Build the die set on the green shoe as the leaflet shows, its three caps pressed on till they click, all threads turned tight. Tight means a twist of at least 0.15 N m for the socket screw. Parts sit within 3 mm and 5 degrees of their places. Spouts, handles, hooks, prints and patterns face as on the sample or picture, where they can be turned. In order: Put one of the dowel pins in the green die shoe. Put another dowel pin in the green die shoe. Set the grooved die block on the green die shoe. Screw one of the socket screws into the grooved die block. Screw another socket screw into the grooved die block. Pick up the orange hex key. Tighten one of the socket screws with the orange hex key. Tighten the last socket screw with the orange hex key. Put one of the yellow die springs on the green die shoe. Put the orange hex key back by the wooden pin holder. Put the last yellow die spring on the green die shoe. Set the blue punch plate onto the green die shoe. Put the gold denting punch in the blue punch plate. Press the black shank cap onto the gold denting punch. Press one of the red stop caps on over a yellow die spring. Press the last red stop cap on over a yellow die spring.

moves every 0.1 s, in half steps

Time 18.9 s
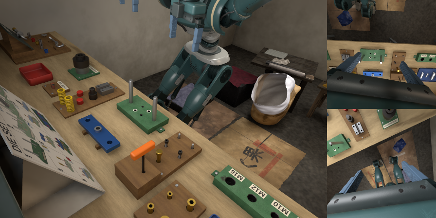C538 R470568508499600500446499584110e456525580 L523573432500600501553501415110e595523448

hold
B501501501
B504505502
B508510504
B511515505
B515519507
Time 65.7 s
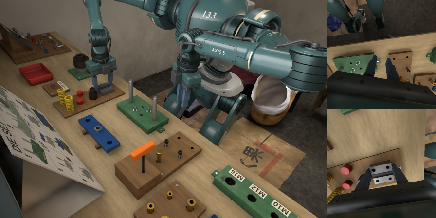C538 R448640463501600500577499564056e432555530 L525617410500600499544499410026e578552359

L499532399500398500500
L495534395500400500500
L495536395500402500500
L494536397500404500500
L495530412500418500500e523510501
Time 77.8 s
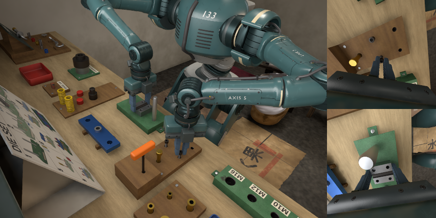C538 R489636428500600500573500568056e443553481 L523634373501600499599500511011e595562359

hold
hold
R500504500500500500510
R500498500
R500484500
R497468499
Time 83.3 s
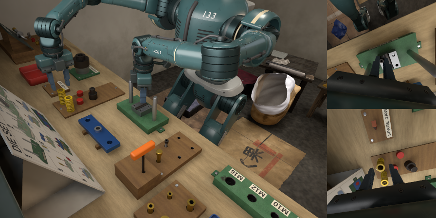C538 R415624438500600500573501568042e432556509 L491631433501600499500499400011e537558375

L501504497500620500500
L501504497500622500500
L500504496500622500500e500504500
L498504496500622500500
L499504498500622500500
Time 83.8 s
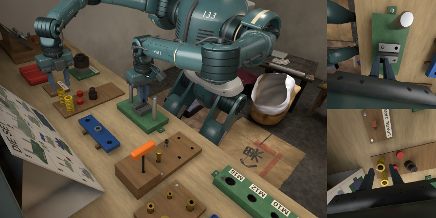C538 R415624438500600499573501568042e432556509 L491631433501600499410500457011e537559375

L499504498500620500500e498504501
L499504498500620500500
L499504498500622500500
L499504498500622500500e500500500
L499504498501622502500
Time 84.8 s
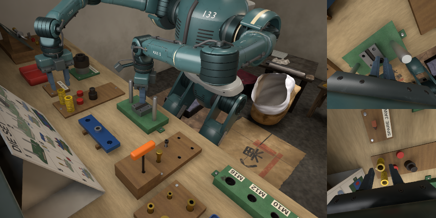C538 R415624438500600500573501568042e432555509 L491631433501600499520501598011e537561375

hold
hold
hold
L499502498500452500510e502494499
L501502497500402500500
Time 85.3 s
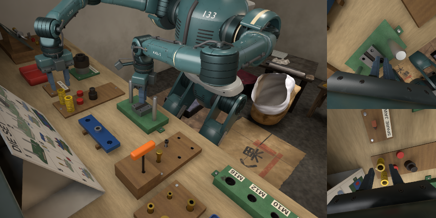C538 R415624438500600500573501568042e432556509 L491631433501600499518501598014e537560375

L500500500500380500500
L501498502500378500500e500494500
L500500500500378500500
L500500500500380500500
L500500500500380500500e502492499
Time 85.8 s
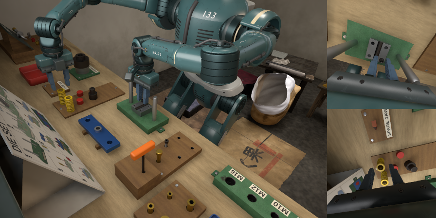C538 R415624438500600500573501568042e432556509 L491631433501600499420501559021e537560375

L500500500500378500500
L500500500500380500500
L500500500499380498500
L500500500499378498500e496494505
L500500500500380500500
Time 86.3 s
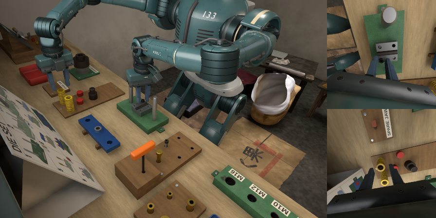C538 R415624438500600500573500568042e432556509 L491631433501600499412500453021e537559375

L500500500500380500500
L500500500500380500500e497496504
L500500500500380500500
L500500500500380500500
L500502500500380500500e497494504
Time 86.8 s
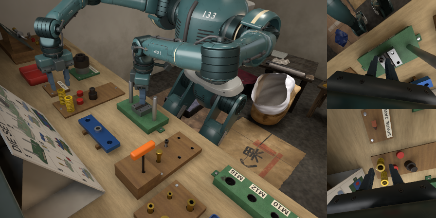C538 R415624438500600500573500568042e432556509 L491631433500600499503499400021e537558375

L500500500500378500500
L500500500500378500500
L500500500500380500500e497494504
L500500500500380500500
L500500500500380500500
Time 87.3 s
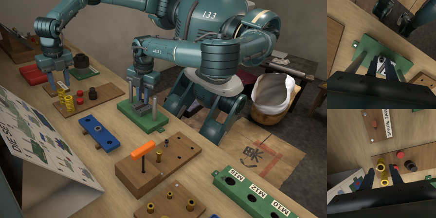C538 R415624438500600500573501568042e432556509 L491631433500600499592499460021e537556375

L500500500500380500500e497496504
L500500500500394500479
L500500500500478500500
L500500500500568500500e500500500
L500500500500612500500
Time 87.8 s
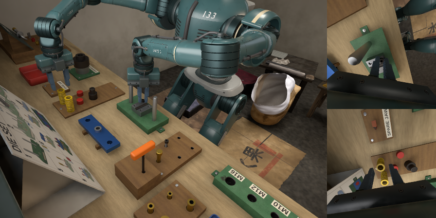C538 R415624438500600500573501568042e432556509 L491631433500600499600500500011e537556376

L500500500500620500500
L500500500500622500500e500502500
L500502500500622500500
L500502500500622500500
L500502500500620500500
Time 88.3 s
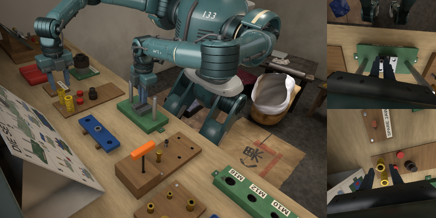C538 R415624438500600500573500568042e432556509 L491631433500600499543499410011e537557375

L500502500500620500500e500502500
L500502500500622500500
L499502498500622500500
L499502498500620500500e500502500
L499502498500620500500
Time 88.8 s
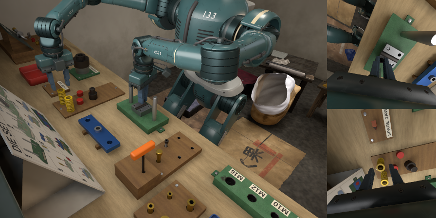C538 R415624438500600500573501568042e432556509 L491631433500600499438499422011e537558375

L499500498500620500500
L499500498500620500500
L499500498500620500500e500500500
L499502498500620500500
L499502498500620500500
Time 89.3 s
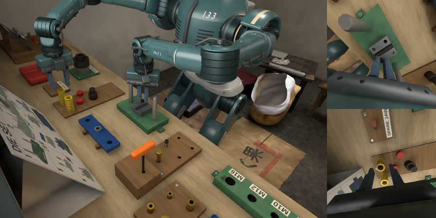C538 R415624438500600499573501568042e432556509 L491631433500600499402501522011e537559375

L499502498500620500500e500500500
L499502498500620500500
L499502498500622500500
L499502498500622500500e498504501
L499502498500620500500
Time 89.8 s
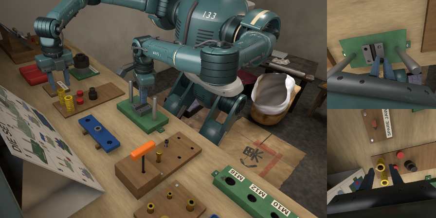C538 R415624438500600500573501568042e432556509 L491631433501600499478501598011e537560375

L499502498500612500500
L499502498500572500500
hold
hold
hold
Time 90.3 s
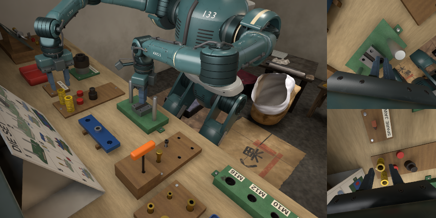C538 R415624438500600500573501568042e432556509 L491631433501600499531501595011e537561375

L499500498500450500510e502492499
L499500498500400500500
L499498498500380500500
L500498500500380500500e502492499
L501500502500380500500
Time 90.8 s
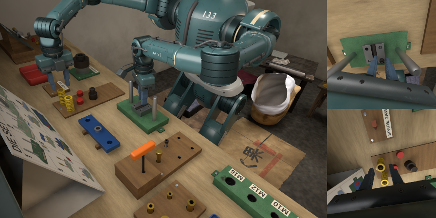C538 R415624437500600500573501568042e432556509 L491631432501600499453501588021e537560375

L499500503500380500500
L500500500500378500500
L500500500500378500500e497494504
L500502500500378500500
L500500500499380498500
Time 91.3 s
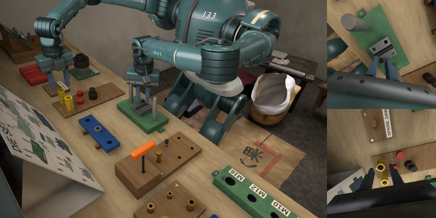C538 R415624437500600500573501568042e432556509 L491631433500600499400500507021e537559375

L500500500499380498500e498498501
L500500500500380500500
L500500500500378500500e499490503
L500500500500378500500
L498500501500380500500
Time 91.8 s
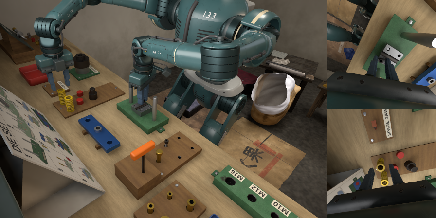C538 R415624438500600500573500568042e432556509 L491631432500600499460499408021e537558375

L501500502500380500500
L500500500500380500500e500496500
L500500500500378500500
L500500500500380500500e497492504
L500502500500380500500
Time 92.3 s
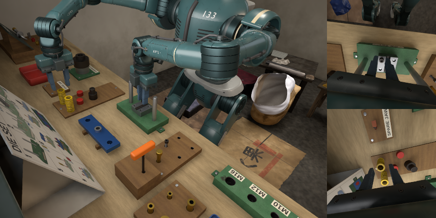C538 R415624438500600500573501568042e432556509 L491631433500600499557499418021e537557375

L500500500500380500500
L500500500500380500500e499492503
L500500500500378500500
L500500500500396500479
L500500500500478500500
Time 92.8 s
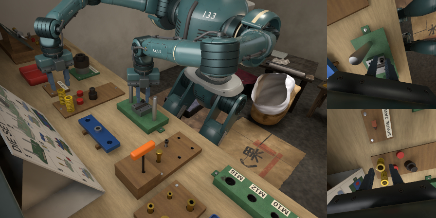C538 R415624438500600500573500568042e432556509 L491631433500600499599500514021e536556376

L500500500500568500500e500500500
L497500499500612500500
L500500500500620500500
L500500500500620500500e503504496
L500500500500622500500
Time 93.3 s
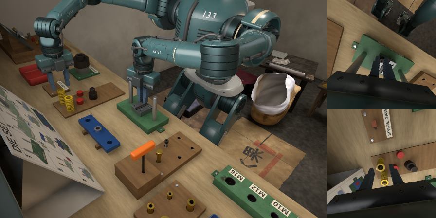C538 R415624438500600500573501568042e432556509 L491632433500600499578499438011e537557375

L500500500500622500500
L499500498500620500500e500504500
L499500498500620500500
L499500498500620500500
L499500498500620500500e500502500
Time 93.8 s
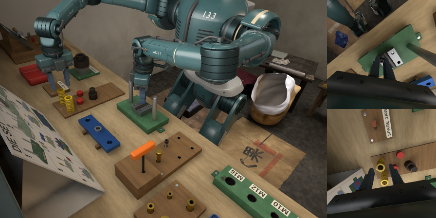C538 R415624438500600500573501568042e432556509 L491632433500600499489499401011e537559375

L499500498500620500500
L499500498500622500500
L499500498500622500500e500500500
L499500498500620500500
L499500498500620500500
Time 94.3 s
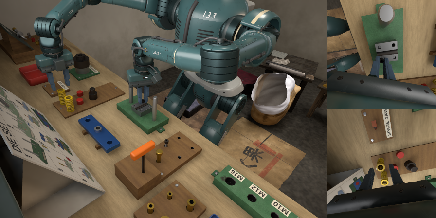C538 R415624438500600499573501568042e432556509 L491632433500600499405500467011e537559375

L499500498500620500500e500502500
L499500498500620500500
L497500499500620500500
L497500499500620500500e498502501
L497500499500622500500
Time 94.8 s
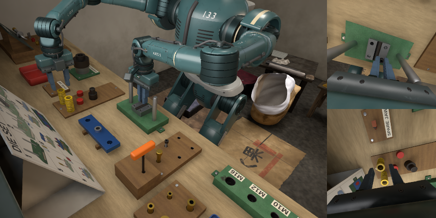C538 R415624438500600500573501568042e432556509 L491632433501600499437501578011e537560375

L497500499501620502500e502494499
L497500499501620502500
L497500499501614502500
L497500499501572502500
L497500499500526500500
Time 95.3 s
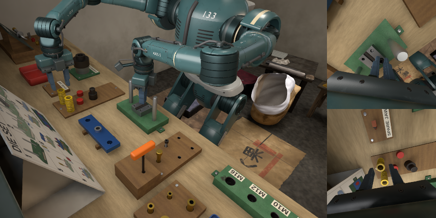C538 R415624438500600500573501568042e432556509 L491632433501600499529500596011e537561375

hold
hold
L497500499499498503512
hold
hold
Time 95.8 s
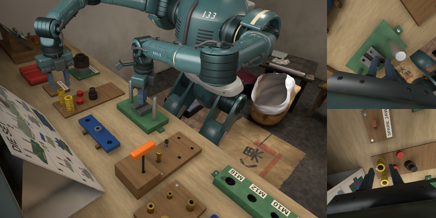C538 R415624438500600500573501568042e432556509 L491632433500600499531501595020e537561375

hold
L500498500
L500486500
L500468496500496500500
L494450480500472500500
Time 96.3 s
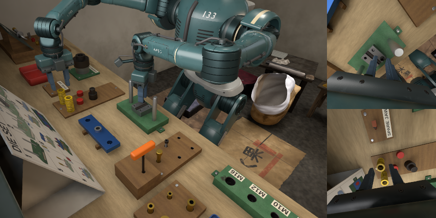C538 R415624438500600500573500568042e432556509 L491628432500600499530501595023e538559374

L485436463500444500503e520462492
L479422446502420499500e528452490
L476412436502406499500e531450491
L476414431500400500500e530454493
L483426432499398498500e530460493
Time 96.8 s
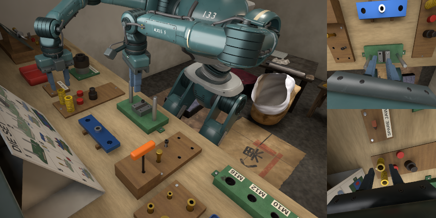C538 R415624438500600500573501568042e432556509 L485606416500600499449501586026e545547372

L497450434499398498500e532468492
L512476437498400501500e540480486
L532510440498400501500e550492479
L547538444500398500500e558506472
L559562445500398500500e565518469
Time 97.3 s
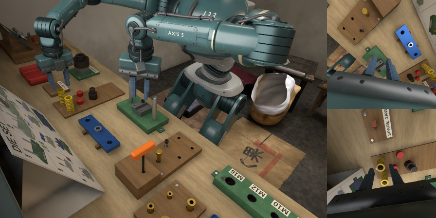C538 R415624438500600499573501568042e432556509 L490604401501600499402501518026e557543367

L566574445500400500500e570524470
L570578448500400500500e572526474
L569576451500404500500e566530479
L559564458499416498500e557526484
L548552466499432498500e546522489
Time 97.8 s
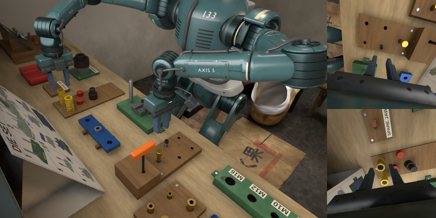C538 R415624437500600500573501568042e432556509 L509625386501600499428500431026e576550360

L531536477500454500500e533514494
L519522484500472500500
L510510493500486500500
hold
hold
hold
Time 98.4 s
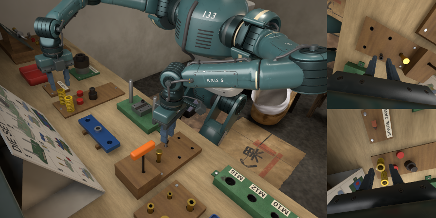C538 R415624438500600500573501568042e432556509 L513630384500600499442500418026e581553359

hold
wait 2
L500508500
L500518500
L501522502
L499518503500500500473
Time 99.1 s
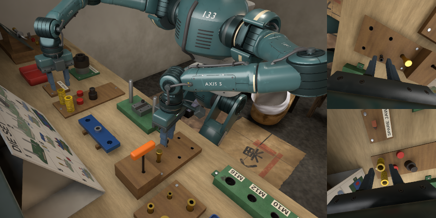C538 R415624438500600500573500568042e432556509 L513633384501600499442500418026e580554359

L498510501
hold
hold
L502500499
hold
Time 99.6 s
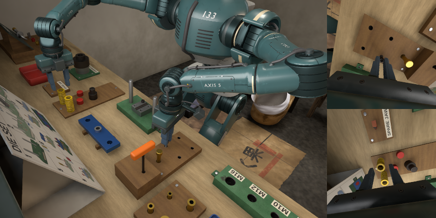C538 R415624438500600500573501568042e432556509 L512634384501600499442500418012e580555359

hold
hold
L500484500
L497466504500498500500
L489454514500482500500
L480450531499458498500
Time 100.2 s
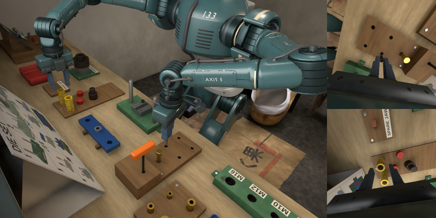C538 R415624438500600500573501568042e432556509 L512629384500600499444500417012e580552359

L466444552499428498500e455462512
L456438568500406500500e439452521
L452436577500396500500e433448528
L450438578501392502500e433446535
L455448573501390502500e437448539
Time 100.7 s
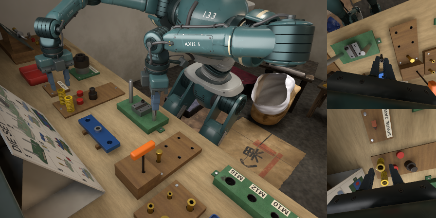C538 R415624438500600500573500568042e432556509 L502613401502600498517498402012e564540366

L458460567500390500500
L464482557500392500500
L469502548501392502500e455474535
L476526537501392502500e460480532
L483546529500394500500e463490528
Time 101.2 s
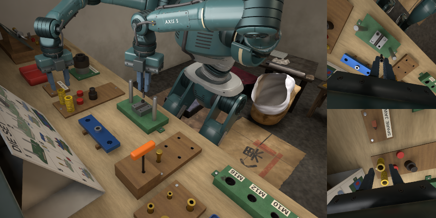C538 R415624438500600500573501568042e432556509 L492609417502600498596498472012e550531376

L489556517500406500500e468500521
L493556508501424502500e473506514
L499546503499448503500
L501530502500468500500
L500514500500484500500
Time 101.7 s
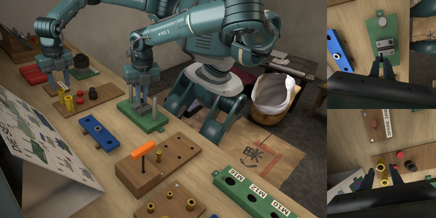C538 R415624437500600500573501568042e432556509 L491621420501600498595499530012e544532380

hold
hold
hold
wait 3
L502504499
L502508499
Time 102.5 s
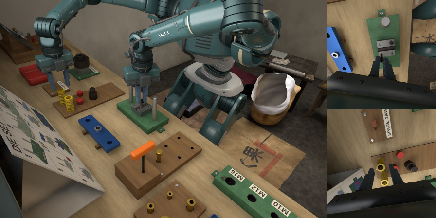C538 R415624438500600500573501568042e432556509 L491623420501600499594500535012e544532380

L502512499
L502514499
L500514500
L500512500
hold
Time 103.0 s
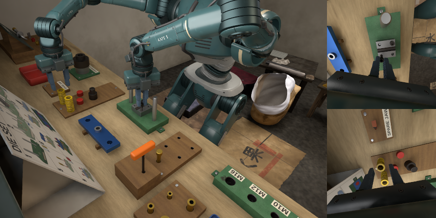C538 R415624438500600500573501568042e432556509 L491626419501600499594499535012e543534379

hold
hold
L501510502
L501518502
L500522500
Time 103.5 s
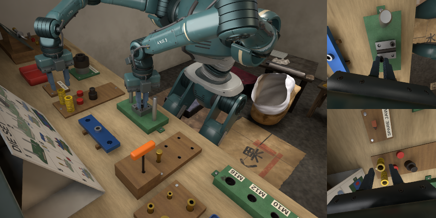C538 R415624438500600500573501568042e432556509 L491628420501600499594499535012e542535379

L499520498500508500500
L499512498500550500500
L500506500500594500500e502518490
L500504500500616500500
L500504500500620500500e502522487
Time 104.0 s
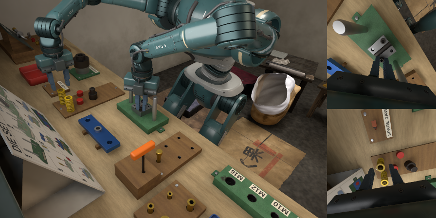C538 R415624438500600500573501568042e432556509 L491631419501600498594499467012e541539377

L500504500500622500500
L500504500500622500500e503520489
L500504500502622499500
L500504500500622500500e503518492
L500504500500622500500
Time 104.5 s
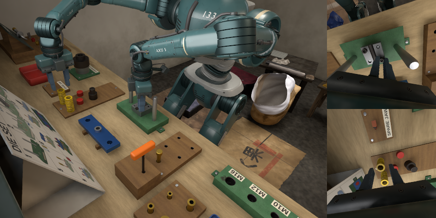C538 R415624438500600500573501568042e432556509 L491631420500600499511499401012e542544375

L500504500500622500500
L500504500500622500500e500516496
L500504500500622500500
L500504500500622500500e502512495
L500504500500622500500
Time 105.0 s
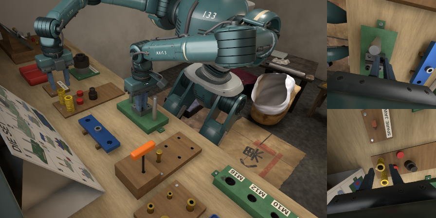C538 R415624438500600500573501568042e432556509 L491631420500600499422500438012e543548373

L500504500500620500500
L500504500500620500500e499510498
L500504500500622500500
L500504500500622500500
L500504500500622500500e501510497
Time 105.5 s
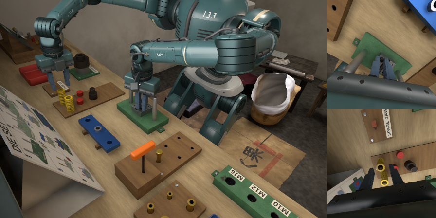C538 R415624438500600500573501568042e432556509 L491631420501600499410501543012e543552372

L500504500500622500500
L500504500500622500500
L500504500500622500500e501508497
L500504500500622500500
L500504500500614500500
